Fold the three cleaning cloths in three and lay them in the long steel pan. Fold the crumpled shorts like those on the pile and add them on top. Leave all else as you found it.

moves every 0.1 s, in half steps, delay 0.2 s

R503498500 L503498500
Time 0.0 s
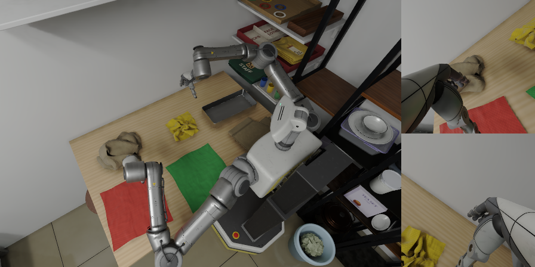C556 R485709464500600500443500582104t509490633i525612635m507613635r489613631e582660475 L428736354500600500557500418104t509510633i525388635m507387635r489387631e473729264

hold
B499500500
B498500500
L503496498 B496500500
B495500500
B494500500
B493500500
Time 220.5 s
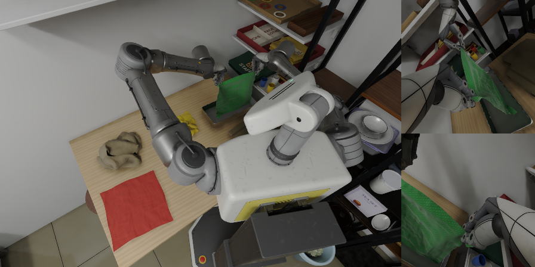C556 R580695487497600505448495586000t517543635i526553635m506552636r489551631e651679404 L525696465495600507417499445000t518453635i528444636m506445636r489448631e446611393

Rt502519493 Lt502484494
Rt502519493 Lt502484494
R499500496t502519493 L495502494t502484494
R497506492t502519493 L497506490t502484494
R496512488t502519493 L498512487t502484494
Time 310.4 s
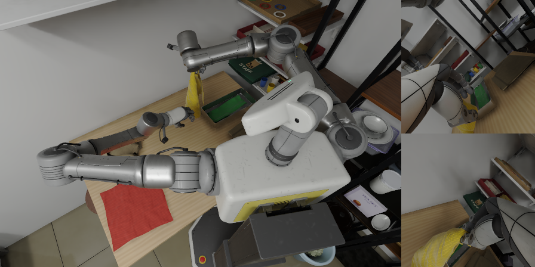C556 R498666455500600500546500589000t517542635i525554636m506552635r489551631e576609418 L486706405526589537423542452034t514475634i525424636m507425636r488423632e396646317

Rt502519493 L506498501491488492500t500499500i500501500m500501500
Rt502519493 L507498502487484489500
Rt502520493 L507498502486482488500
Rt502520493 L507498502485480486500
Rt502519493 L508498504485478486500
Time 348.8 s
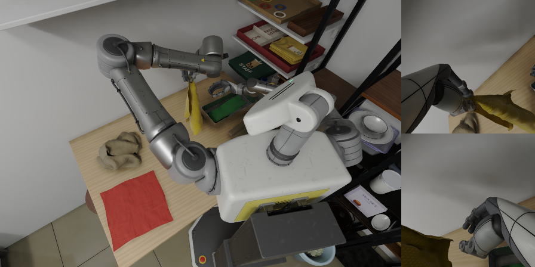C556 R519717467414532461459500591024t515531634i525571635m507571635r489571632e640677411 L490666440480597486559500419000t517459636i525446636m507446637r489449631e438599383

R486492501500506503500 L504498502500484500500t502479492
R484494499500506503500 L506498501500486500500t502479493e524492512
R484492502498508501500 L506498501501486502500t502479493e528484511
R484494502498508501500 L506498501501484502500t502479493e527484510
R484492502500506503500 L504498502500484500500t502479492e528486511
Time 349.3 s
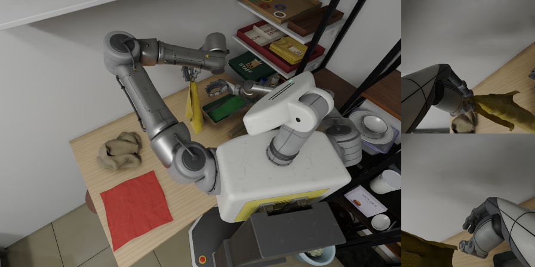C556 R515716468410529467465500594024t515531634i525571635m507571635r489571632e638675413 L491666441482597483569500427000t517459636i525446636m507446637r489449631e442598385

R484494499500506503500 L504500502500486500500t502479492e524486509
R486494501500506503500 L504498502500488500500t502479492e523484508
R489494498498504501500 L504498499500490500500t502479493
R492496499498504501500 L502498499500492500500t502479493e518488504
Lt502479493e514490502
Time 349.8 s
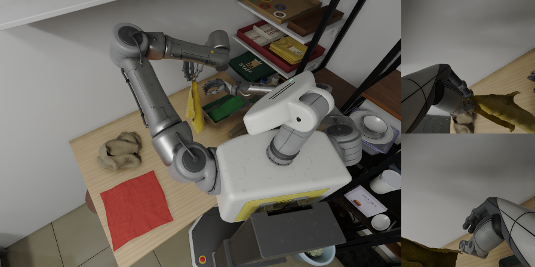C556 R511715470408527471470500595024t515531634i525571635m507571635r489571632e634670415 L493667442484597481577500437000t517459635i525446636m507446637r489449631e448593387

Lt502479492
R499498496 Lt502479492
Lt502479492
L500498497t502479492
Lt502479492
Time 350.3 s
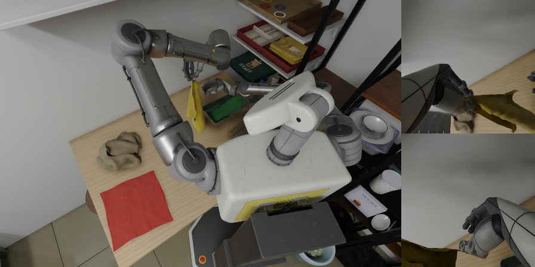C556 R510714470408527473472500596024t515531634i525571635m507571635r489571632e633669416 L493667442485597480579500439000t517459636i525446636m507446637r489449631e450590387

Lt502479493
Lt502479493
Lt502479493
Lt502479492
Lt502479492
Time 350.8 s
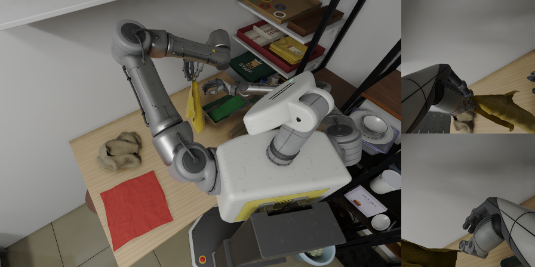C556 R510714470408527472472500596024t515531634i525571635m507571635r489571632e633669416 L493667442485597480579500439000t517459636i525446636m507446637r489449631e450590387

Lt502479492
Lt502479492
Lt502479493
Lt502479493
Lt502479493
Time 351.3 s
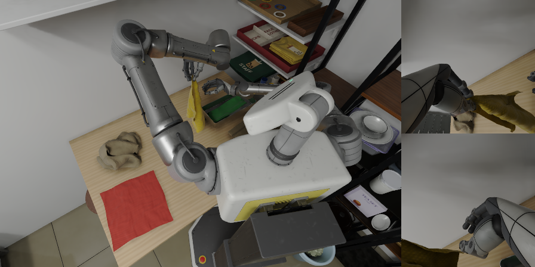C556 R510714470408527472472500596024t515531634i525571635m507571635r489571632e633669416 L493667442485597480579500439000t517459635i525446636m507446637r489449631e450590387

Lt502479492
Lt502479492
Lt502479492
Lt502479492
Lt502479492
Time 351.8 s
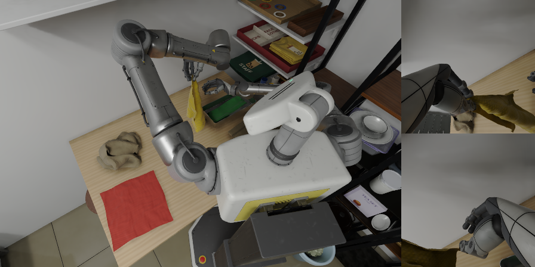C556 R510714470408527472472500596024t515531634i525571635m507571635r489571632e633669416 L493667442485597480579500439000t517459636i525446636m507446637r489449631e450590387

Lt502479493
Lt502479493
Lt502479493
Lt502479492
Lt502479492
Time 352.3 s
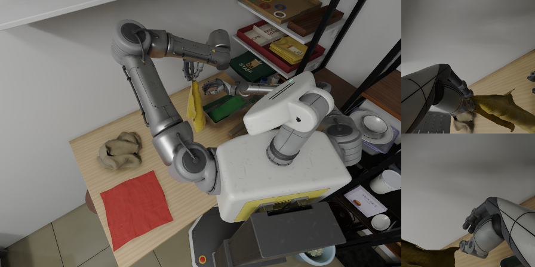C556 R510714470408527472472500596024t515531634i525571635m507571635r489571632e633669416 L493667442485597480579500439000t517459636i525446636m507446637r489449631e450590387

Lt502479492
Lt502479492
Lt502479492
Lt502479493
Lt502479493
Lt502479493
Lt502479492
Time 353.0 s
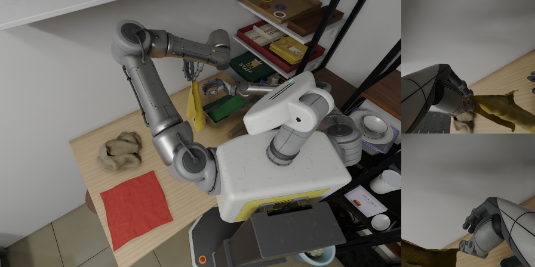C556 R510714470408527472472500596024t515531634i525571635m507571635r489571632e633669416 L493667442485597480579500439000t517459635i525446636m507446637r489449631e450590387

Lt502479492
Lt502479492
Lt502479492
Lt502479493
Lt502479493
Lt502479493
R496498495504498502500 Lt502479492
R492500493510496503500 Lt502479492
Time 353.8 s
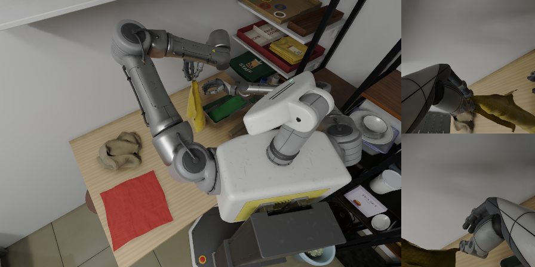C556 R510714470408527472472500596024t515531634i525571635m507571635r489571632e633669416 L493667442485597480579500439000t517459636i525446636m507446637r489449631e450590387

R487504489516496505500 Lt502479492
R483506490523494508500 Lt502479492
R479510488526494508500 Lt502479492
R477512489526494508500 Lt502479493
R473510487523494508500 Lt502479493
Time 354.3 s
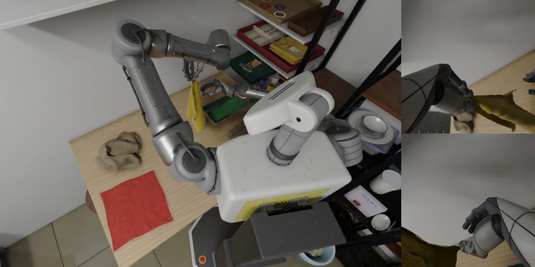C556 R507716469408527472467486594024t515531634i525571635m507571635r489571632e632682410 L493667442485597480579500439000t517459635i525446636m507446637r489449631e450590387

R472512486520496507500 Lt502479493
R471510487516498505500 L500498497t502479492
R471510487510498503500 Lt502479492
R469506488 Lt502479492
R468508487501500502500 Lt502479492
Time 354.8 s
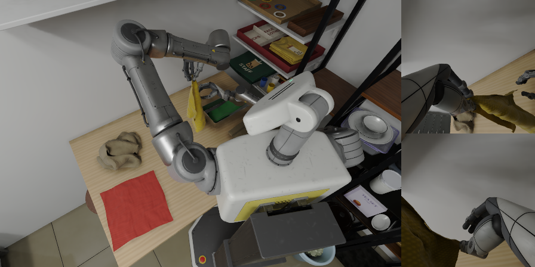C556 R501719466408527473465469588024t515531634i525571635m507571635r489571632e619704397 L493667442485597480579500439000t517459636i525446636m507446637r489449631e450590387

R465506486 Lt502479492
R466506488 Lt502479493
R470504490 Lt502479493
R478504491 Lt502479493
R488502494 Lt502479492
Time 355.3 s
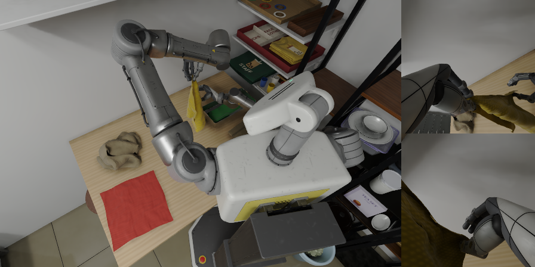C556 R492722464408526472464467587024t515531634i525571635m507571635r489571632e610706395 L493667442485597480579500439000t517459635i525446636m507446637r489449631e450590387

Lt502479492
R500496497 Lt502479492
Lt502479492
Lt502479493
Lt502479493
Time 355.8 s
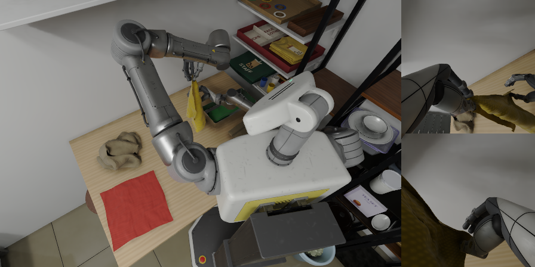C556 R489723463408527473465467588024t515531634i525571635m507571635r489571632e607706395 L493667442485597480579500439000t517459636i525446636m507446637r489449631e450590387

Lt502479493
Lt502479492
R503496498 Lt502479492
Lt502479492
Lt502479492
Lt502479492
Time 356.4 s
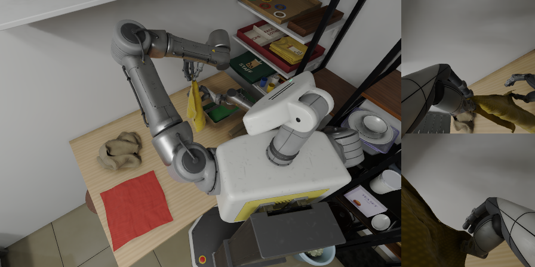C556 R489723463408527472464467588024t515531634i525571635m507571635r489571632e607706395 L493667442485597480579500439000t517459636i525446636m507446637r489449631e450590387

Lt502479493
Rt500503500i500498500m500497500r500496500 Lt502479493
Rt501505500i500496500m500495500r500494500 Lt502479493
Lt502479492
Rt501504500i500496500m500495500r500494500 Lt502479492
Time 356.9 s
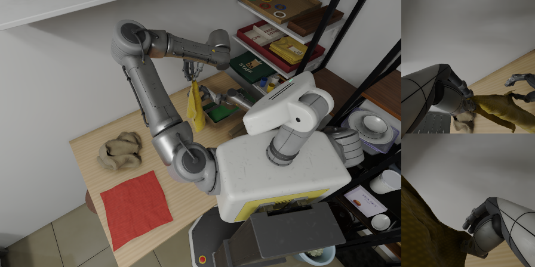C556 R489723463408527473464467588022t515532634i525570635m507569635r489569632e608706395 L493667442485597480579500439000t517459636i525446636m507446637r489449631e450590387

Rt501503500i500496500m500495500r500494500 Lt502479492
Rt500503500i500496500m500495500r500494500 Lt502479492
Rt501503500i500496500m500495500r500494500 Lt502479492
Rt501503500i500496500m500495500r500494500 Lt502479493
Rt501503500i500496500m500495500r500494500 Lt502479493
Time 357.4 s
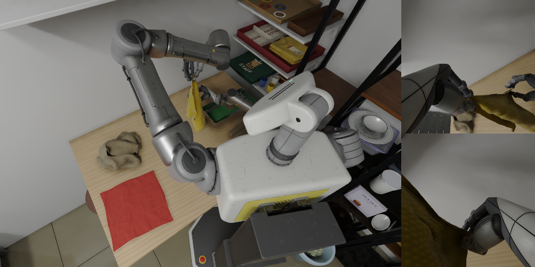C556 R489723463408527473464467588008t516538634i525563635m507561635r489560632e608706395 L493667442485597480579500439000t517459635i525446636m507446637r489449631e450590387

Rt501503500i500495500m500495500r500494499 Lt502479493
Rt501503500i500495500m500495500 Lt502479492
Rt501503500i500495500m500495500 Lt502479492
Rt501504500i500495499 Lt502479492
Rt501505500i500494499 Lt502479492
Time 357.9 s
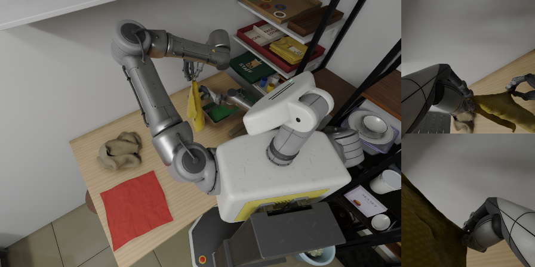C556 R489723463408527473464467588000t517541634i525557636m507554636r489551631e608706395 L493667442485597480579500439000t517459636i525446636m507446637r489449631e450590387

Rt501506500 Lt502479493
Rt501507498i499497499m499496498 Lt502479493
Rt502514495i498493497m499494497 Lt502479493
Rt502520493i497489496m499492496 Lt502479492
Rt502520493 Lt502479492
Rt502519493 Lt502479492
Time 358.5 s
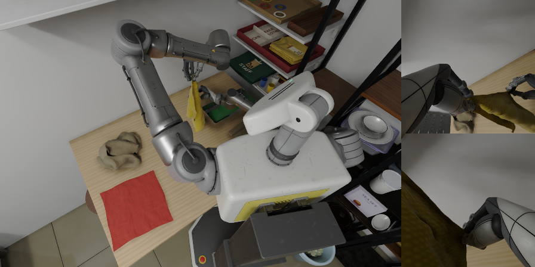C556 R489723463408527473464467588000t517542635i526554636m507553637r489551631e608706395 L493667442485597480579500439000t517458636i525446636m507446637r489449631e450590387

Rt502519493 Lt502479492
Rt502519493 Lt502479492
Rt502519493 Lt502479493
Rt502519493 Lt502479493
Rt502519493 Lt502479493
Rt502519493 Lt502479492
Rt502519493 Lt502479492
Rt502519493 Lt502479492
R505496496499500498500t502519493e503490510 Lt502479492
R512494499499500496500t502519493e516484518 L502498499t502479492
R522492503498498491500t502519493 L503500500502504499500t502479493
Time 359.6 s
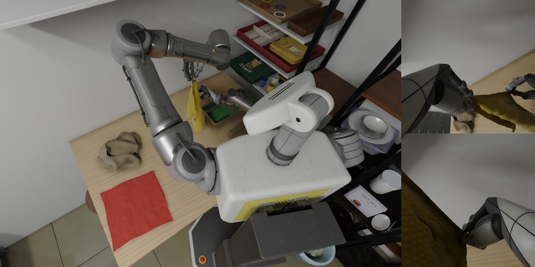C556 R489723463408527473464467588000t517542635i526553635m507553636r489551631e608706395 L493667442485597480579500439000t517459636i525446636m507446637r489449631e450590387

R529492506497498490500t502519493 L504500499503506498500t502479493
R536488508496498488500t502519493 L504500499503506498500t502479493
R539486509497496485500t502519493 L503502500503506498500t502479492
R542486509497496482500t502519493 L503502500503506498500t502479492
R542486509498498484500t502519493 L504502499503506498500t502479492
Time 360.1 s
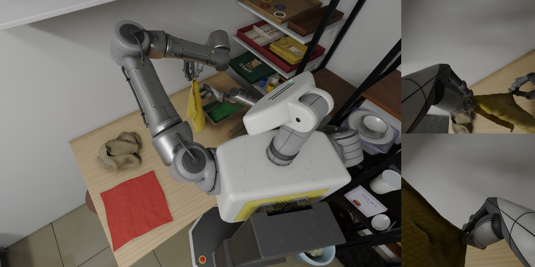C556 R495722465410532471461472588000t517542635i526553635m507553636r489551631e617699402 L493667443485597482577500436000t517459636i525446636m507446637r489449631e449591387

R540484508498498484500t502519493e537432537 L506502501503506498500t502479492
R538484507498498484500t502519493e530432535 L506504501503506498500t502479493
R539482509498498484500t502519493e527432530 L503504500503508498500t502479493
R539482509501498484500t502519493e523438525 L503504500502508496500t502479493
R539480509503498483500t502519493 L504504499502508496500t502479492
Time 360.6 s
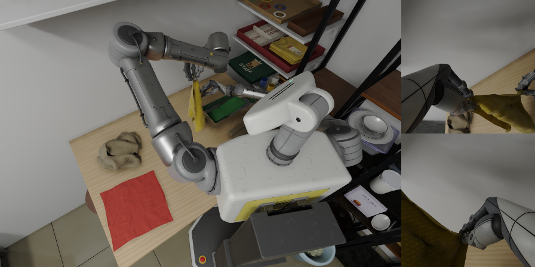C556 R505719468416544468456480588000t517543635i526553635m507553636r489551631e628681412 L494668444487598486573500432000t517459636i525446636m507446637r489449631e448592386

R538480507503498483500t502519493 L506504501505506496500t502479492
R538478507504498482500t502519493 L506504501505506496500t502479492
R536478506504498482500t502519493 L504504502505508496500t502479492
R535476507505498484500t502519493 L503504500504508495500t502479492
R534478505505500484500t502519493 L503506500504508495500t502479493
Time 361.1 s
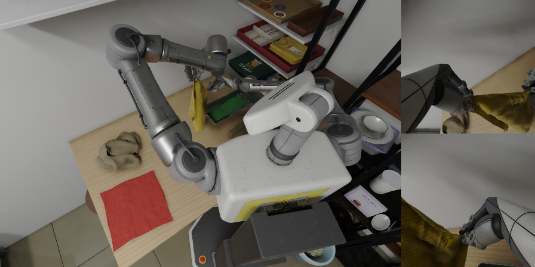C556 R516716471424556468452485587000t517543635i526553635m507553636r489551631e635661418 L495670445489599489569500427000t517459636i525446636m507446637r489449631e445593386

R534476505505500484500t502519493 L506506501502506496500t502479493
R532474506507500482500t502519493 L506504501503506498500t502479493
R532476503506498481500t502519493 L506504501505506496500t502479492
R530472503506498481500t502519493 L506504501505506496500t502479492
R530476500504498482500t502519493 L504506502502506496500t502479492
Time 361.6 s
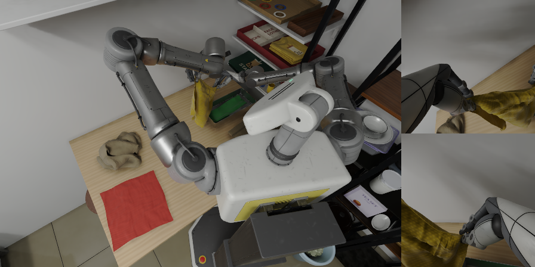C556 R526711475433568470450488586000t517543635i526553635m507553636r489551631e635638422 L497671446491599492564500423000t517459636i525446636m507446637r489449631e443595385

R527470503506498481500t502519493 L506504501502506496500t502479492
R527472500505498479500t502519493 L507504502502506496500t502479493
R526470501505498479500t502519493 L506504501503506498500t502479493
R527470500506500481500t502519493 L504506502503504498500t502479493
R526468501507500480500t502519493 L507504502503504498500t502479492
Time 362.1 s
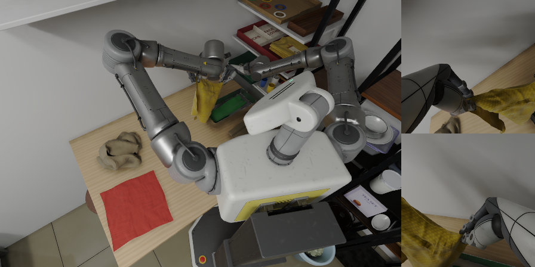C556 R535705478446579473447493585000t517543635i526553635m507553636r489551631e633620422 L498673447494600495560500420000t517459636i525446636m507446637r489449631e442597385

R523466501507498480500t502519493e476442491 L507504502502504496500t502479492
R522468499506498478500t502519493e486458491 L506504501502504496500t502479492
R523468501507498480500t502519493 L507504502502504496500t502479492
R522466503507498480500t502519493 L507504502502506499500t502479493
R521468502509500481500t502519493 L507504502502506499500t502479493
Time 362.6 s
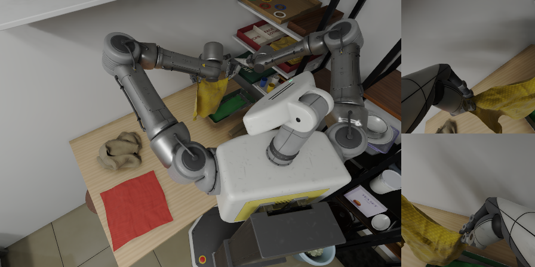C556 R542698480461589477446498584000t517543635i526553636m507553636r489551631e627602419 L500675448496600497557500417000t517459636i525446636m507446637r489449631e441599385

R518466501509500481500t502519493 L508502504t502479493
R516464501509498481500t502519493 L507502502502504496500t502479492
R516466501510500483500t502519493 L508502501t502479492
R518466501511500482500t502519493 L510504503502504499500t502479492
R514464499511500482500t502519493 L511502504502504499500t502479492
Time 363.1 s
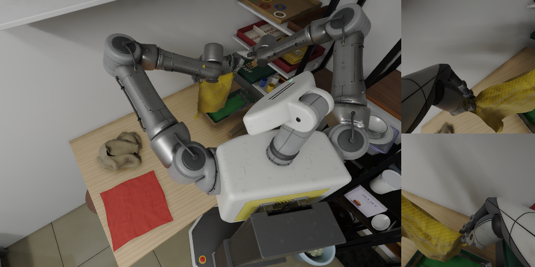C556 R548689482476596483445501584000t517543635i526553636m507553636r489551631e621589415 L502676450498600499553500415000t517458636i525446636m507446637r489449631e441600386

R512468499511500484500t502519493 L508502504t502479493
R510472500509500488500t502519493 L507502502502502499500t502479493
R511478502507500490500t502518493e463484487 L506502501t502479493
R514482502506500491500t502518493e460488490 L507500502502502499500t502479492
R509482498504498492500t502518493e457492492 L507500502t502479492
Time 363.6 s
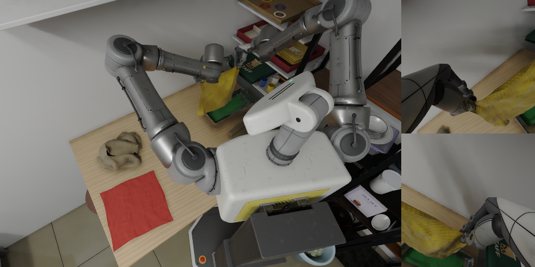C556 R553681484489599493445500584000t517543635i526553636m507553636r489551631e606575407 L504677451499600500551500414000t517458636i525446636m507446637r489449631e442602387

R498482497502496496500t502518493e466498495 L504500499t502479492
R494488495500496497500t502518493e481506501 Lt502479492
Rt502518493e492508506 Lt502479492
Rt502519493 Lt502479493
Rt502519493 Lt502479493
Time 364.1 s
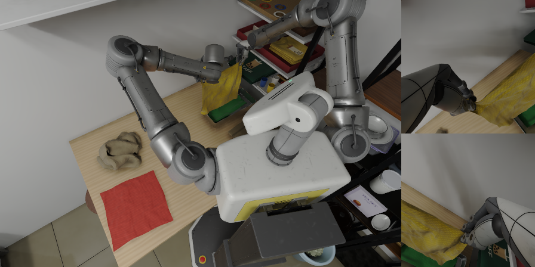C556 R554677485494600496444500583000t517543635i526553635m507553636r489551631e599571404 L505678452500600500550500413000t517459636i525446636m507446637r489449631e442602387

R500500497t502518493 Lt502479493
Rt502518493 Lt502479492
Rt502519493 Lt502479492
Rt502519493 Lt502479492
Rt502519493 Lt502479492
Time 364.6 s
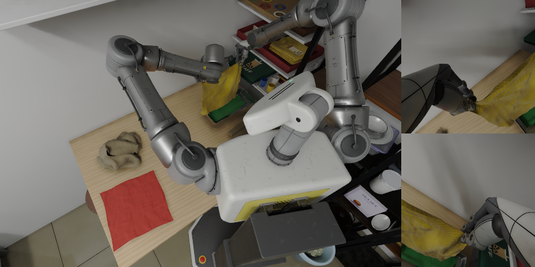C556 R554677485494600496444500583000t517543635i526553635m507553636r489551631e598571404 L505678452500600500550500413000t517458636i525446636m507446637r489449631e442602387

Rt502518493 Lt502479493
Rt502518493 Lt502479493
Rt502519493 Lt502479493
Rt502519493 Lt502479492
Rt502519493 Lt502479492
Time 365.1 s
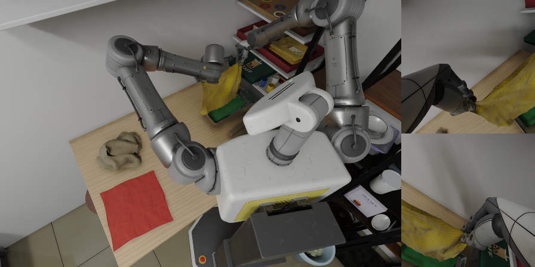C556 R554677485494600496444500583000t517543635i526553635m507553636r489551631e598571404 L505678452500600500550500413000t517458636i525446636m507446637r489449631e442602387

Rt502519493 Lt502479492
Rt502519493 Lt502479492
Rt502519493 Lt502479492
Rt502519493 Lt502479493
Rt502519493 Lt502479493
Rt502519493 Lt502479493
Rt502519493 Lt502479492
Rt502519493 Lt502479492
Rt502519493 Lt502479492
Rt502519493 Lt502479492
Rt502519493 Lt502479493
Rt502519493 Lt502479493
R506498498499502498500t502519493e510508507 Lt502479493
R504498495498504497500t502519493e520508507 Lt502479492
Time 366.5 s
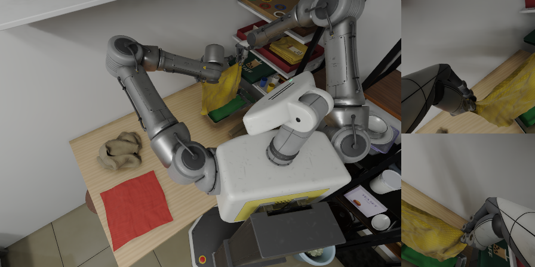C556 R554677485494600496444500583000t517543635i526553635m507553636r489551631e598571404 L505678452500600500550500413000t517459636i525446636m507446637r489449631e442602387

R498498491495502496500t502519493e528512511 Lt502479492
R497498490493500498500t502519493e533518515 Lt502479492
R500500493492502499500t502519493e534524520 Lt502479492
R499500496489502498500t502518493 Lt502479492
R499498496486500498500t502518493 L502498499t502479493
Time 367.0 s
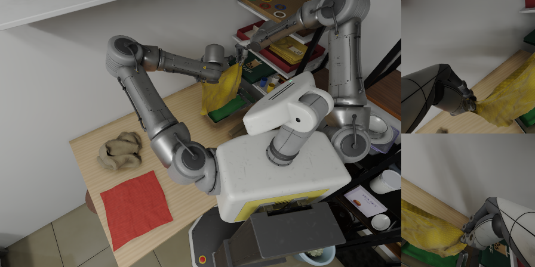C556 R554677484497600491445506584000t517543635i526553635m507553636r489551631e603572405 L505678452500600500550500413000t517459636i525446636m507446637r489449631e442602387

R501498494486500498500t502519493 Lt502479493
R500498493489500498500t502519493 Lt502479493
R500498493489502498500t502518493e525532521 Lt502479492
R498498494489502498500t502518493 Lt502479492
R500498497489500498500t502518493 Lt502479492
